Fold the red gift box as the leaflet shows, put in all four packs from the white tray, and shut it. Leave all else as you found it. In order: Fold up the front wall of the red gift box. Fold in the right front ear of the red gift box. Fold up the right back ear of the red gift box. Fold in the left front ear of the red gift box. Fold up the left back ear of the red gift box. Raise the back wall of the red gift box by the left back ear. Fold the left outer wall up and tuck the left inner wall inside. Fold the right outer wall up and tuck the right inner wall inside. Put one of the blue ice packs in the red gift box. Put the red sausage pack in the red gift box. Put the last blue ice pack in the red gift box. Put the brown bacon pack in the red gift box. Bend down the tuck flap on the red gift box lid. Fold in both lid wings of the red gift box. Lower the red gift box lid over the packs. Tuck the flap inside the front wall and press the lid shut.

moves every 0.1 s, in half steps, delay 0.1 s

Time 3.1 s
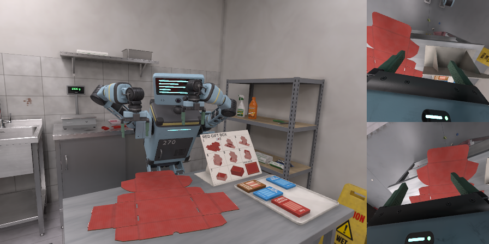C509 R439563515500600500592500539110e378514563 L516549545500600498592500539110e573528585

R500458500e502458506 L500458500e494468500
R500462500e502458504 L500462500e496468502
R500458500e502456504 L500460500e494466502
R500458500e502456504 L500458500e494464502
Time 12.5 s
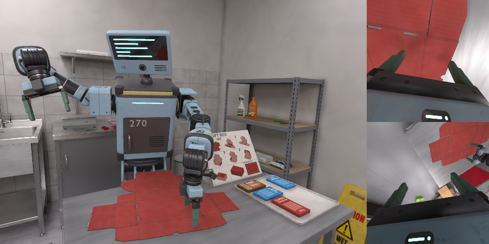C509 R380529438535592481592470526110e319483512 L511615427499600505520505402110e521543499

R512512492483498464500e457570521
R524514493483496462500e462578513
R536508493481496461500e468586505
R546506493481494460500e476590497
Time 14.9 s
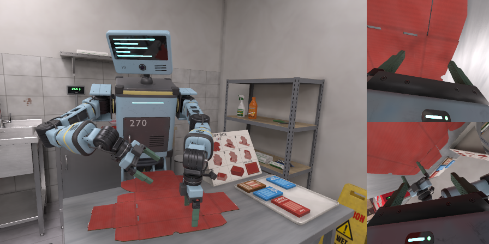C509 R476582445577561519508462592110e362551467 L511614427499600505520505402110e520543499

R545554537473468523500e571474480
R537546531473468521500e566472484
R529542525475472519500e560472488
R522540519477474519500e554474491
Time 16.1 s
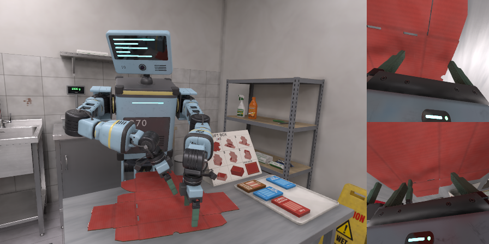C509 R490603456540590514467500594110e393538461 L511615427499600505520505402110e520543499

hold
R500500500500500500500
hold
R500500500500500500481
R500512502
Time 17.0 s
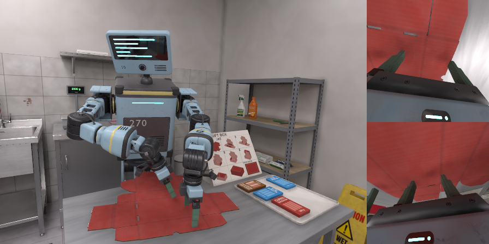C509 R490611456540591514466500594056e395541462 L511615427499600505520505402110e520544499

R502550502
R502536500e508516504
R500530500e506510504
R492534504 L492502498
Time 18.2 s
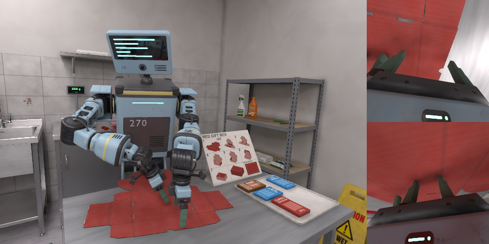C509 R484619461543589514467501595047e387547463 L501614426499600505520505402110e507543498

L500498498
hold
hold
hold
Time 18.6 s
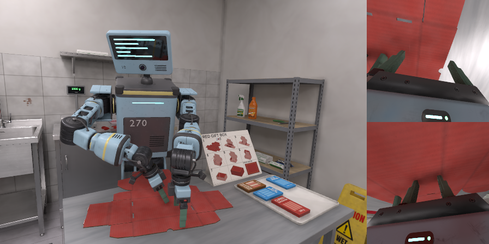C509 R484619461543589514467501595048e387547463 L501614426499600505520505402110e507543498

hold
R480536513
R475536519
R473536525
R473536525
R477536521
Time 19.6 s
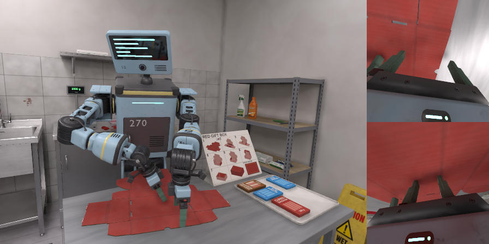C509 R481619464543589514467501594047e384546462 L501614426499600505520505402110e507543498

R498536502 L526524511
L524530511
L512530504
L504520500
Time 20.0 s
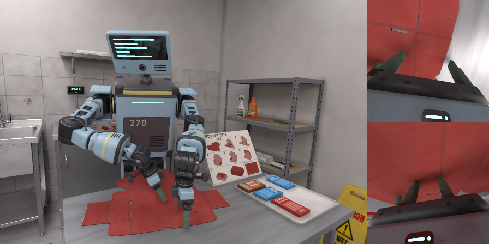C509 R481619464541590514467500594048e385546463 L504618428499600505520505402110e514546499

hold
hold
L502506504
L500502514e540492503
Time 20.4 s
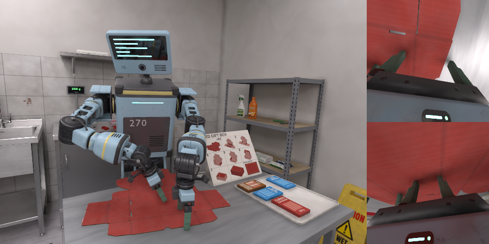C509 R481619464541590514467500594048e386546463 L505619428499600504521504402109e515546499

L498500518e544490505
L498500518504500504500
L498498510502500512500
L500496508501502524500
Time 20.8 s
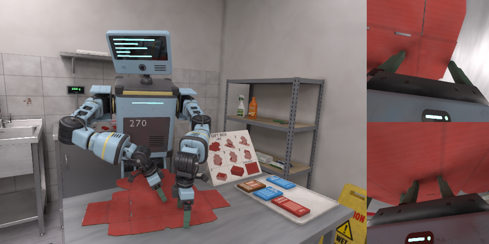C509 R481619464541590514467500594048e386546462 L504619430498600504520504402110e523545500

L500494508503502530500
L498492508507500530500
L492488508515490522500
L488482508520482513500
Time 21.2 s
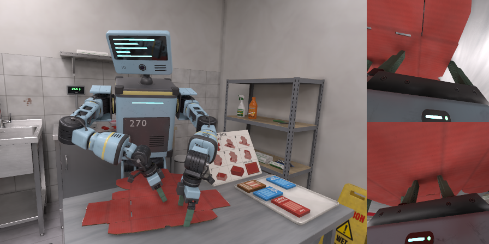C509 R481619464541590514466500594048e386546462 L505617431480598504519508402110e529546502

R498536500500500502500 L486474512516484504500
L496464508508490500500
L496462516500498500500
L495464524494500500500
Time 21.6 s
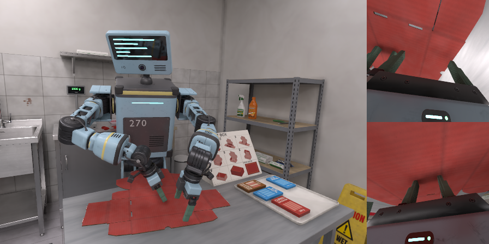C509 R481619464541590515466500594048e385547463 L502611433474596511529518406110e528545502

L493468534490500498500
L491474544488502496500e577480534
Re510508502 L487482554486502498500e573482538
L484494564490502500500
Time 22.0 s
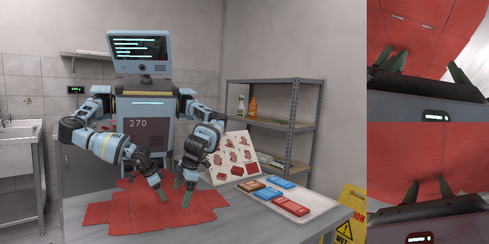C509 R481619464541590515466500594048e386546462 L500603442477597502529509405110e549540510

L484504570496504500500
L482522570
L482532560
L487538544502500498500
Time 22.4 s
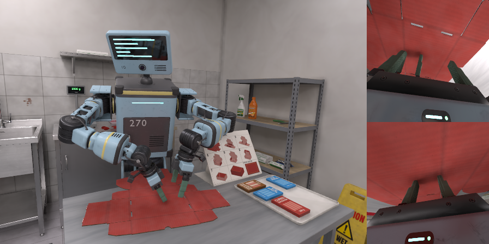C509 R481619464541590515466500594048e386546462 L496604455477597499527505404110e556541515

L493532526
L500520510
L502504498
L506484482500500498500e494482490
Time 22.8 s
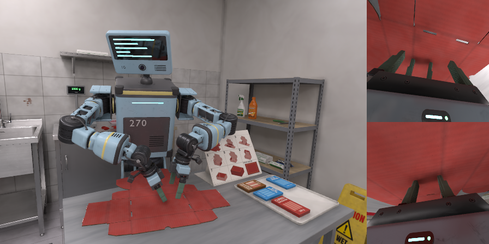C509 R481619464541590515466500594048e386546462 L494610463478598499528505404110e558544518

L511470464502500494500
L515464442502502492500
L524460427502502490491
L540450419498502486500
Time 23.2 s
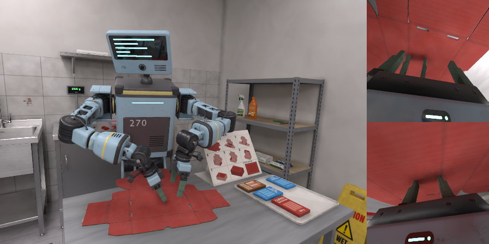C509 R481619464541590515466500594048e386546462 L496604456482598500527505404110e555540514

L560450422492502488483
L586468432486498502500
L607490445484496516491e539498527
L619504453481496522500e547510535
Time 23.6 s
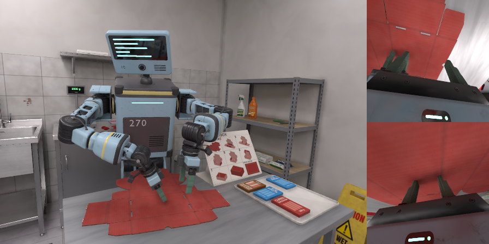C509 R481619464541590515466500594048e386546462 L508594441487599495527499404091e551535510

L617504455481496524492e539516533
L611510459483496524500
L601506461483498522496
L581506470486498516500
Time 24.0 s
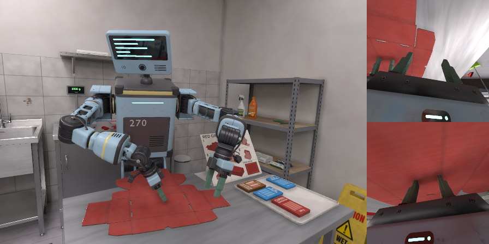C509 R481619464541590515466500594048e386546462 L533594432471594482531491405074e559538517

L555506477490498510500
L526506487
L508504494500500502500
hold
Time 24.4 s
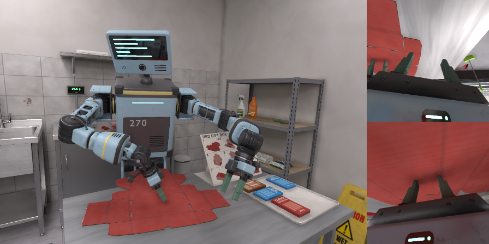C509 R481619464541590515466500594048e386546462 L545595428464590475532487406070e559540517

hold
hold
hold
L502504494
L502506492
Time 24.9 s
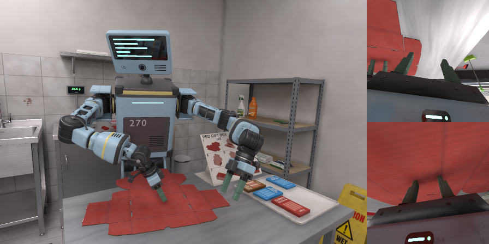C509 R481619464541590515466500594048e386546462 L545595428463590475532487406070e559540517

L502506492
hold
hold
L484510498504502494505
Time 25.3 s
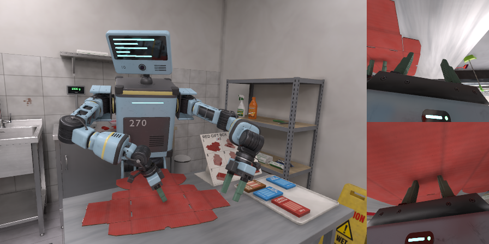C509 R481619464541590515466500594048e386546462 L545595427463590475532487406070e558540516

L462520499508504488515
L436530498514506482500
L420536500519506478511
L408540502521508475500e437494456
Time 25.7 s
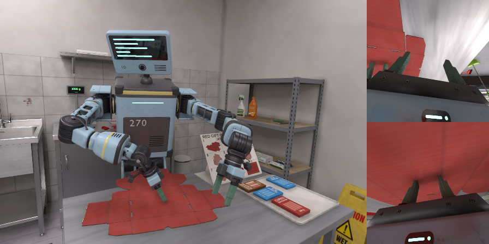C509 R481619464541590515466500594048e386546462 L535599427472594483528491404091e554540514

L404542502521508473512e419494450
L402544501523508471500e397500447
L406546502521508473500e381510453
L432552500515506480500e397520469
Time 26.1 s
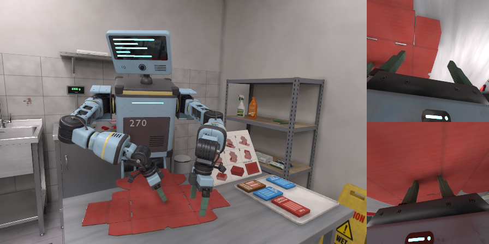C509 R481619464541590515466500594048e386546462 L514608428492600499522501402108e537540504

L464556499508502490500
L490554500504500496500
L498538498
L502520496
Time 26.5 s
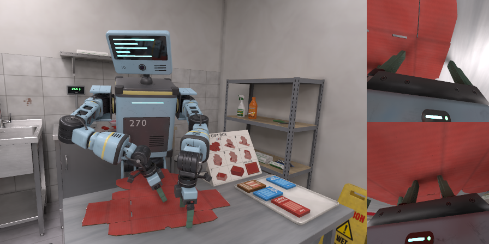C509 R481619464541590515466500594048e386546462 L507618429499600505521505402108e519545500

hold
hold
L500506504
L500504510502500502503
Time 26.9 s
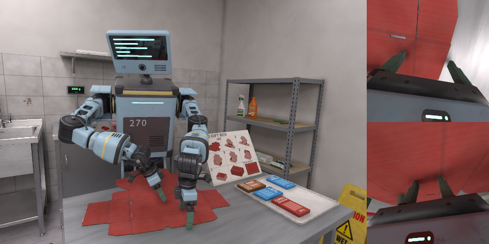C509 R481619464541590515466500594048e386546462 L507619429499600504521504402108e518546500

L498502516
L500502516
L500502510
hold
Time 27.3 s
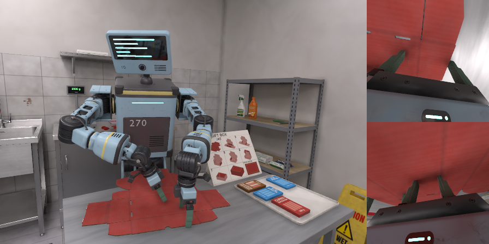C509 R481619464541590515466500594048e386546462 L506619431499600504521504402110e525545501

hold
L502504502
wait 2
L502502504502500510500
L502498506501500520500
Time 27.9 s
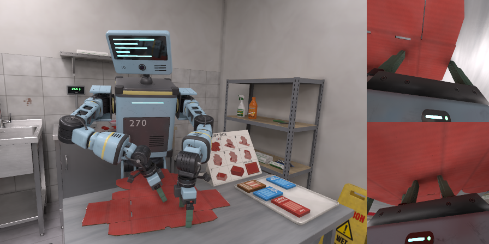C509 R481619464541590515466500594048e386546462 L506619431498600504521504402110e526545501

L502494506503502528500
L502492508507500530500
L496488508513490522500
L492486508518484514500
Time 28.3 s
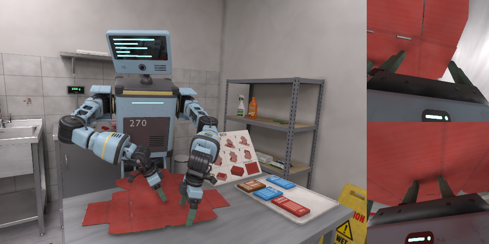C509 R481619464541590515466500594048e386545462 L506617432479598505520509402110e530547503

R498536500 L492490506514488508500
hold
hold
L496488510506498500500
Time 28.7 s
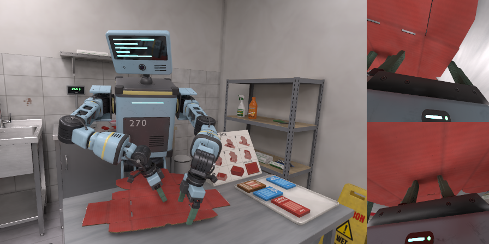C509 R481619464541590515466500594049e386545462 L505615432474596509527516405110e527546502

L494474514508494500500
L491464524504496500500
L489462532500500500500e569480522
L489466544496502500500e577480530
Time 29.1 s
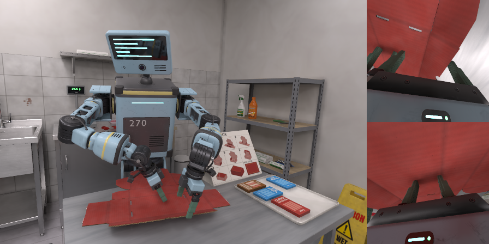C509 R481619464541590515466500594049e386545462 L504608434475597507530515406110e533544503

L487476554492502498500e579486538
L484484562490502498500e575490542
L482494572494502500500
L480504578498502502500
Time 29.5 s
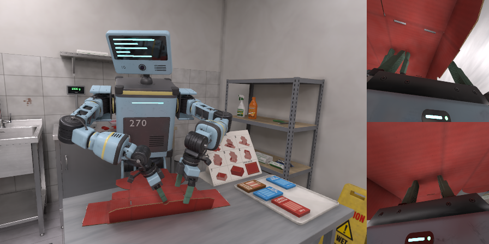C509 R481619464541590515466500594049e386546462 L501603445478597499529506404110e549540510

L480520576
L482532568502502500500
L487540552504500498500
L491538536506500498500
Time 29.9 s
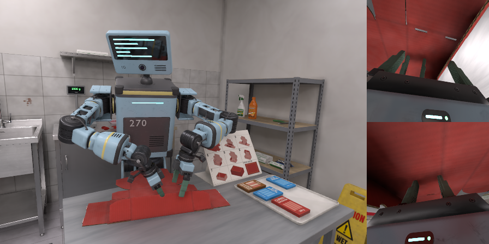C509 R481619464541590515466500594049e386546462 L497606460478597497528503404110e559542518

L498524518
L500514508
L504500496508500498500
L509484480508500496500e484482482
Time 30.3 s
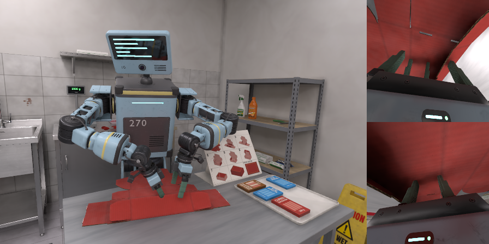C509 R481619464541590515466500594049e386546462 L497608461479598497528503404110e559544519

L515470454506502494500e475472471
L524460431504502492492e465470465
L536454421500502488500e461466465
L554448419496500488487e473464473
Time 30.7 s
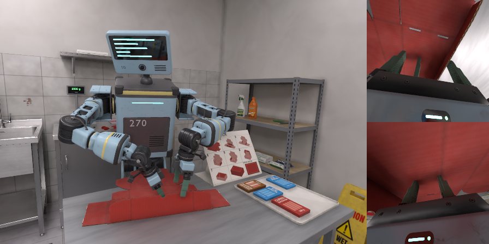C509 R481619464541590515466500594049e386546462 L500601451485599500527504404102e554539514

L580462428488498498500e504478498
L602486441484496512490e531500523
L615498449481496522500e543512535
L615506455481496524492
